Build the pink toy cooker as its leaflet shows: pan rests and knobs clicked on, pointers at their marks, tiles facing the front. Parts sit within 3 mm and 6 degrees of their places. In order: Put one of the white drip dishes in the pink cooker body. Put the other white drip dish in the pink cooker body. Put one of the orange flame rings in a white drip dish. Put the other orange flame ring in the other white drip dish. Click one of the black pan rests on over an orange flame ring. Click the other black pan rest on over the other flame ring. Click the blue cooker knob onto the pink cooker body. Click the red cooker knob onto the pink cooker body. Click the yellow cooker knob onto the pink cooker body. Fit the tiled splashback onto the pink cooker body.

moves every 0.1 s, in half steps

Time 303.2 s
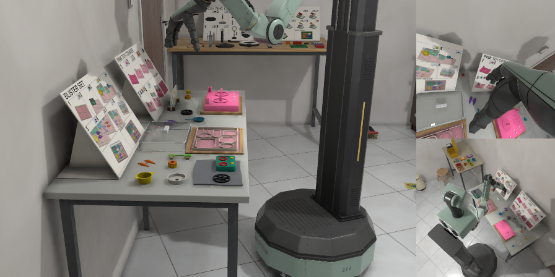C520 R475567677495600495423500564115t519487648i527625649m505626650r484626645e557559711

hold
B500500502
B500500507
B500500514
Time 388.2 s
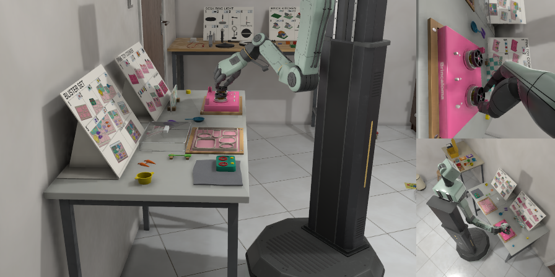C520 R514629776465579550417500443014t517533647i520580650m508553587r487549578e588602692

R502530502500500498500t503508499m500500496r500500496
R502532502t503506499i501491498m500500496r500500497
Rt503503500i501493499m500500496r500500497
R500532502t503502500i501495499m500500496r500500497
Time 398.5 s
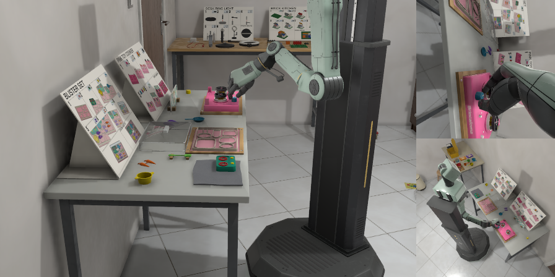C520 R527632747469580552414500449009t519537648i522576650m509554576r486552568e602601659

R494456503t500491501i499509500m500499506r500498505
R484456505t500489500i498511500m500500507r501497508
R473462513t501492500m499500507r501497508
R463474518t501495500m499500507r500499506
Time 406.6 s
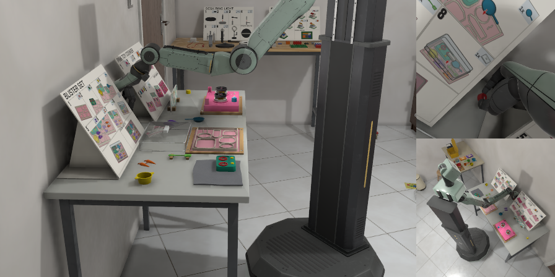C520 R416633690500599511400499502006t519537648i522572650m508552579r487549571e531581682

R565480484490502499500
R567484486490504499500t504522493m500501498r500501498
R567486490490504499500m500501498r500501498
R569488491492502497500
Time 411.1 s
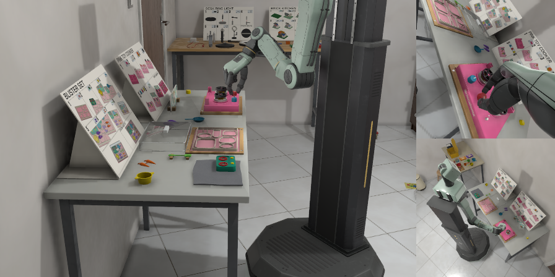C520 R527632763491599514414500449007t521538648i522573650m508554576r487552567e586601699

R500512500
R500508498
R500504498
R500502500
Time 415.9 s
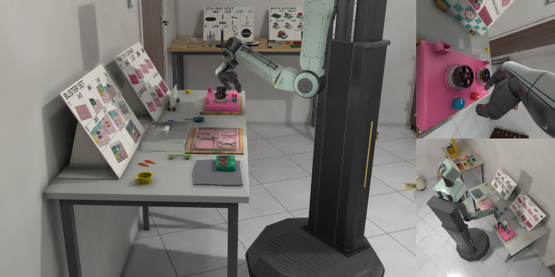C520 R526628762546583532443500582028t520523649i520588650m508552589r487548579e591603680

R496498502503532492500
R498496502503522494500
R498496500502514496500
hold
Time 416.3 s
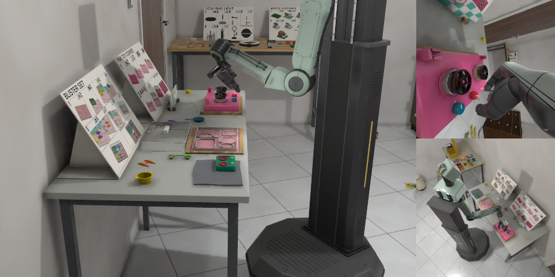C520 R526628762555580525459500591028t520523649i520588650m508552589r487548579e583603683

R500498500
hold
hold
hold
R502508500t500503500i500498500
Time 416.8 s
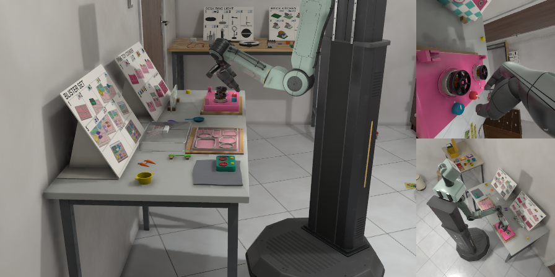C520 R526627762555580524460500591028t520523649i520588650m508552589r487548579e583603684

R502516500t500505500i500496500
R502520502
R500520502t499504500i500496500
R500518500t499503500i500496500
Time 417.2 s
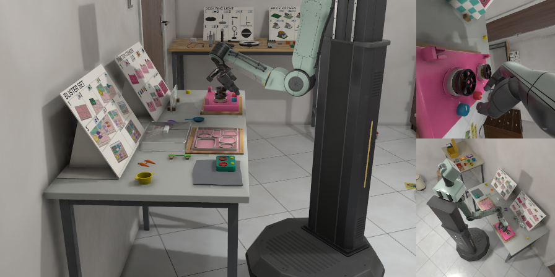C520 R526631762555580524460500591021t520528648i520585650m508552589r487548579e584603683

R500518500t500503500
R500512500t500504500i500496500
R500506500t500504500i500496500
Rt500504500
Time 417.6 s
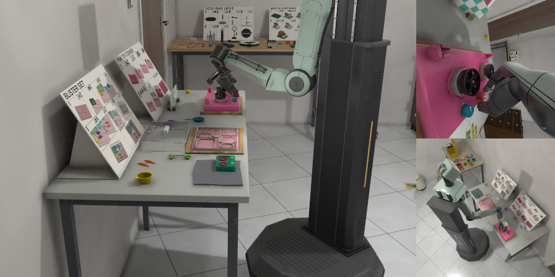C520 R526634762555580524460500591014t519533649i520580650m508552589r487548579e585603683

R500502500t500504500i500496500
Rt500504500i500496500
Rt500504500i500496500
Rt500504500i501496500
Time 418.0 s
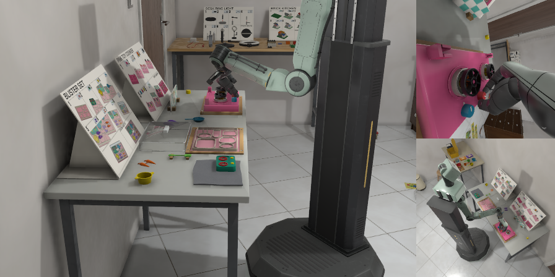C520 R526634762555580524459500591009t519536649i521577650m508552590r487548579e585603683

Rt500503499
R500500500500498500500t501511497i502489497m500500497r500500498
R502500498500484500500t502519493i503481493m500499496r500500496
R502500496500470500500t502521493i503479492
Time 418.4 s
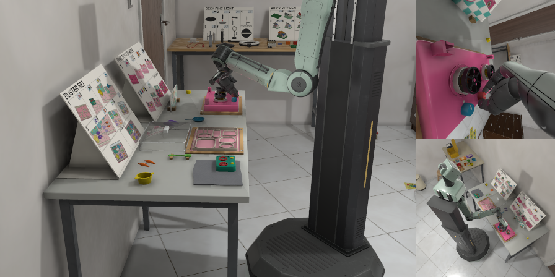C520 R526634762553580529452501588006t519538648i521574650m508552587r487548577e587603682

R504498496500464500500t503522493i503479493m500500496r500500496
R506498495500462500500i503479493m500500496r500500497
R504500496500462502500m500500496r500500497
R504502498500464502500m500500496r500501497
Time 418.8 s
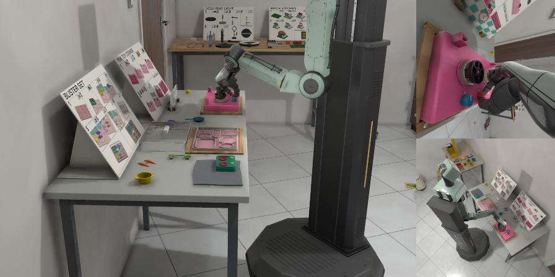C520 R526634762542580542429501570005t519539648i521574650m508552582r487548573e597603676

R504500498500464500500
R506500497500462500500m500500496r500501497
R506500497500462502500
R506500497500464502500m500501497r500501497
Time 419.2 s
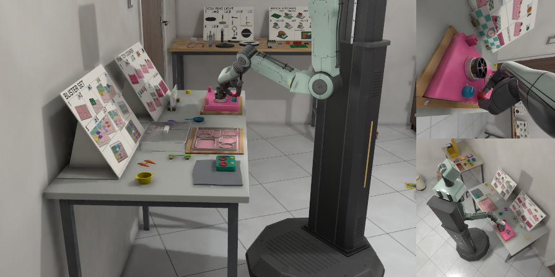C520 R527634762530580552413501550005t519539648i521574650m508552578r487550570e605603670

R506500499500464500500
R506502499500462500500
R506502499500462500500m500501499r500502499
R504500500500464500500
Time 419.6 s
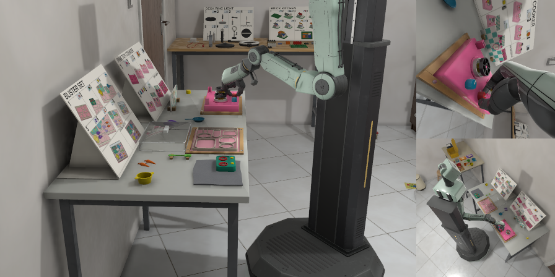C520 R527634762514580558403501523006t519539648i521574650m508553576r487551568e607602664

R506500499500464500500
R506500499500464500500
R504502502500464500500
R504502502500462500500
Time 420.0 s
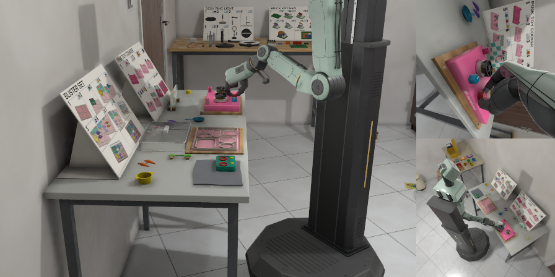C520 R527634762495580560400500492006t519539648i521574650m509554576r487552567e605602662

R504500502500462500500
R504498502498462500500
R504500502498462500500
R504502502500464500500
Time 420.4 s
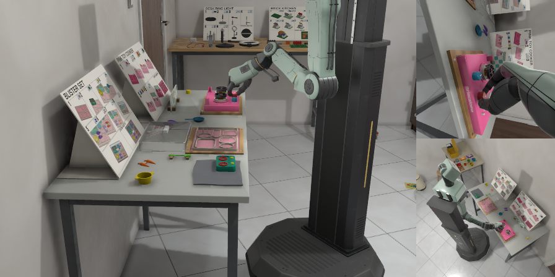C520 R528634762477579557407500463006t519539648i521574650m509554576r487552567e599603666

R504502504500464498500
R504502504498462498500
R504500504498462498500
R504500504498464498500
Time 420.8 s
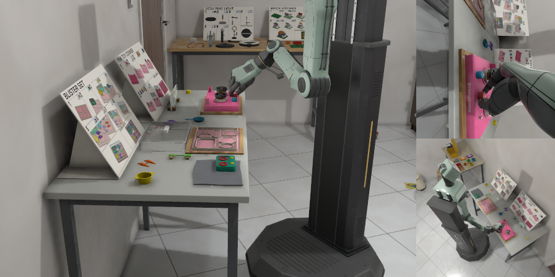C520 R528634762462579548421500438006t519539648i521574650m509554576r487552567e595603675

R504502504498464498500
R504502504500462498500
R502500504500462498500t505521493
R502502504498466496500
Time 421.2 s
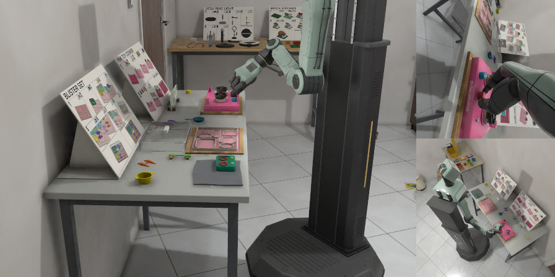C520 R528634762450579536442500419006t520539648i521574650m509554576r487552567e592603686

R502508502498480496500
R500514500
R500518498
R500520498
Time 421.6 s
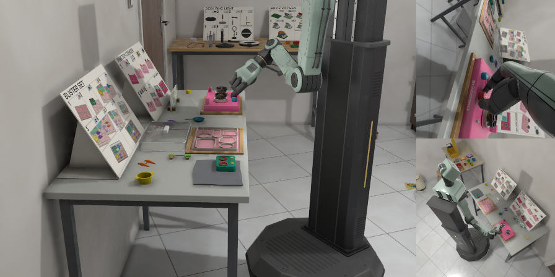C520 R528635762448579533447500415006t519539648i521575650m509554576r487552567e591602690

R500522500498500498500
Rt503521493
hold
hold
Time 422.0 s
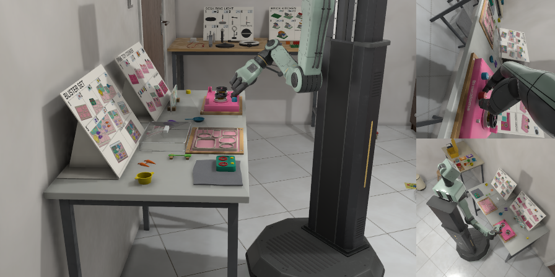C520 R528635762448579532447499415006t518539648i521575650m509554576r487552567e591602690

R500510498t502511497i502489497
R500500498t501500500i500499500
R498498500t501499500i500501500
R498496500
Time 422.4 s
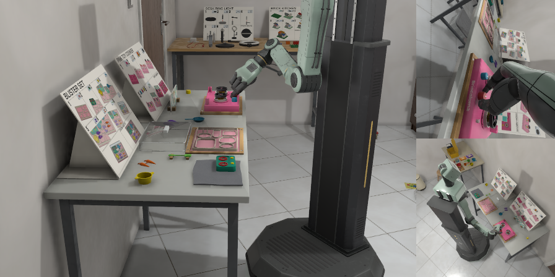C520 R528635762449580532447500415009t519537648i521576650m509554576r487552567e591603690

R500486500t500500499i500501500
R498474498t500500499i500501500
R486462499t499495500i499505500m500500501r500500501
R470454499t500491501i499508500m500500502r500498505
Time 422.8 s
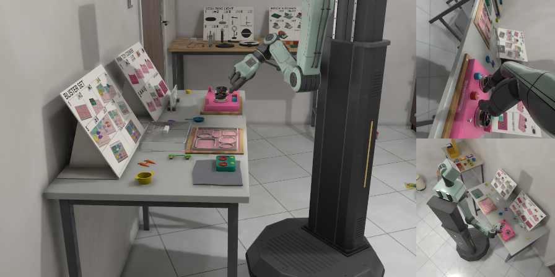C520 R526628762449580532447500415013t518535648i520579650m509554576r487552568e591602692

R456456498t501488501i499510500m500499508r500498506
R450466499m499501508r500499506
R460476500m499500507r500499506
R474486498r500499506
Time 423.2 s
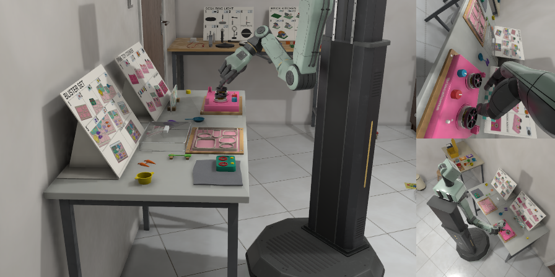C520 R517621762450580532447500415027t519525649i520588650m508553585r487550576e588601696

R488494497m500500503r500498505
Rm500500503
R500500500
Rm500500502
Rm500500502
hold
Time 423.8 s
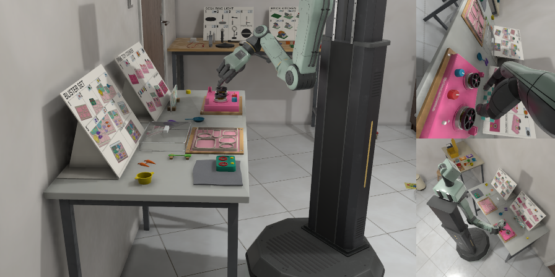C520 R516621762449580532447500415027t519524649i520588650m508553589r487548579e587601696

hold
R514502501m500500501
R526506502
R532510501
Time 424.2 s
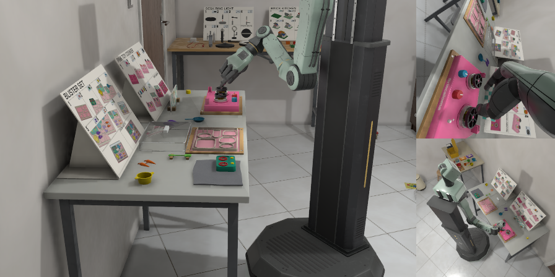C520 R519622762449580532447500415027t519524649i520588650m508553590r487548579e588602696

R534512499
R534514499
R532518501
R524520502
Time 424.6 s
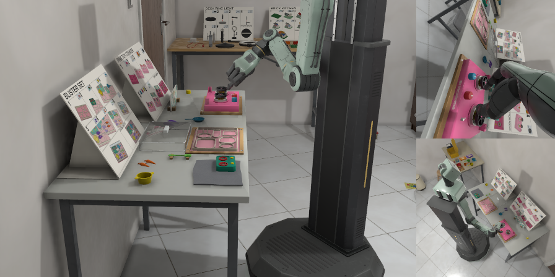C520 R527625762449580532447500415027t519524649i520588650m508553590r487548579e590602693

R516518500
R508510499
hold
hold
hold
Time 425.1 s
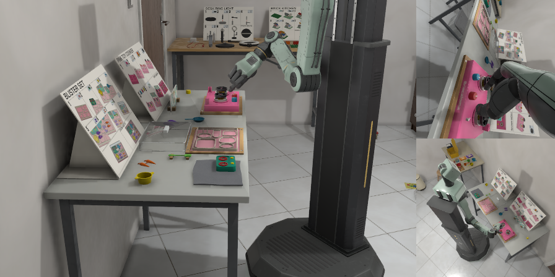C520 R528627762449580532447500415027t519524649i520588650m508553590r487548579e591602692

R500500500
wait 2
R500508500t500503500i500495500
R500518500t500505500i500494500
R500520500i500494500
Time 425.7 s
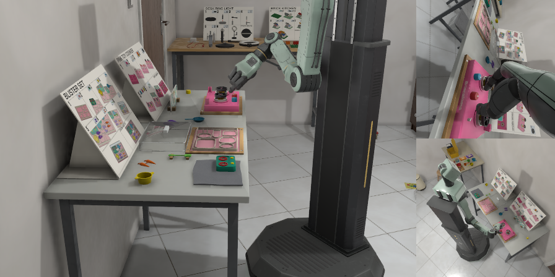C520 R528629762449580532447500415023t520526649i520585650m508553590r487548579e591602691

R500520500t500504500i501493500
R500520500t500503500i501494500
R500518500t500503500i501494500
R500512500t500504500i500494500
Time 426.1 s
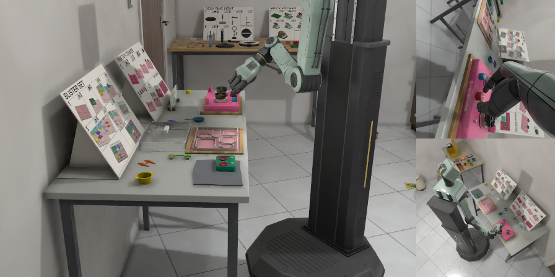C520 R528634762449580532447500415016t520531649i521578650m508553590r487548579e591602691

R500508500t500504500i500494500
Rt500504500i501494500
Rt500504500i500499499
Rt500504500
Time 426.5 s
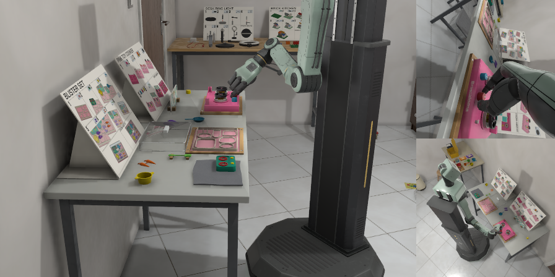C520 R528635762449580532447500415010t520535649i521574651m508553590r487548579e591602690

Rt500504499i501492498m500500499
Rt501511497i503483496m500500496r500501497
Rt501519494i504475492r500500496
Rt502521493i505474490m500500496
R500500500500508500500t502522493m500500496r500500497
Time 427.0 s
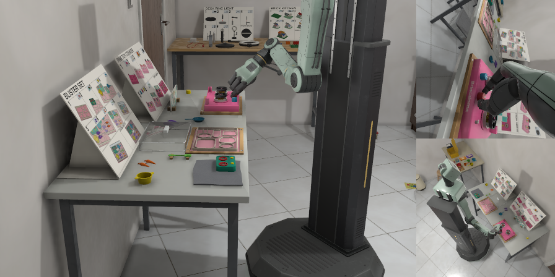C520 R528635762449580532447500415007t520536648i522572651m508553586r487548576e591603690

R500500500500516500500m500500496r500500497
R502502498502518500500i501475490m500500496r500500497
R502502498502518498500m500500496r500501497
R502502498500512498500r500501497
